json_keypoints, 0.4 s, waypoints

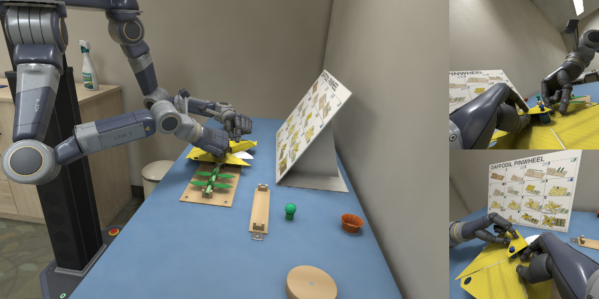R 465 -25 827, -5 67 -74, 100 8 1, 1, tips 15 35 125, 16 59 126, 7 43 74, -9 40 66, -22 39 59. L 517 28 840, 18 -80 -58, -52 42 -75, 0, tips 15 -38 124, 16 -56 125, 7 -44 67, -10 -42 59, -21 -40 54. Base. Camera 617 -838 1182, -14 91 -39, 99 17 3
{"right": {"points": [470.5, -104.7, 916.7, 454.3, -25.5, 827.4, 475.5, -23.7, 827.6], "thumb": [15.3, 34.9, 124.6], "index": [15.6, 59.0, 125.7], "middle": [6.5, 43.5, 73.9], "ring": [-9.4, 40.0, 65.5], "little": [-21.5, 39.1, 59.0]}, "left": {"points": [495.0, 123.5, 908.8, 511.5, 32.1, 832.2, 521.8, 23.6, 847.1], "thumb": [14.5, -38.4, 123.8], "index": [16.2, -56.1, 125.2], "middle": [6.7, -43.6, 66.8], "ring": [-9.6, -41.7, 59.2], "little": [-21.2, -40.3, 53.8]}, "base": [0.0, 0.0, 0.000]}

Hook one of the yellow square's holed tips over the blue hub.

{"right": {"points": [470.7, -102.8, 912.4, 454.0, -24.0, 822.8, 474.2, -22.2, 822.9], "thumb": [11.4, 38.1, 123.5], "index": [15.7, 56.0, 125.3], "middle": [6.5, 43.8, 73.6], "ring": [-9.4, 40.0, 65.6], "little": [-21.4, 39.1, 59.1]}, "left": {"points": [493.7, 125.3, 905.6, 509.9, 34.2, 828.6, 520.3, 25.7, 843.5], "thumb": [16.4, -40.2, 122.9], "index": [16.5, -52.5, 124.1], "middle": [6.7, -43.6, 67.0], "ring": [-9.6, -41.7, 60.2], "little": [-20.9, -40.3, 54.0]}}
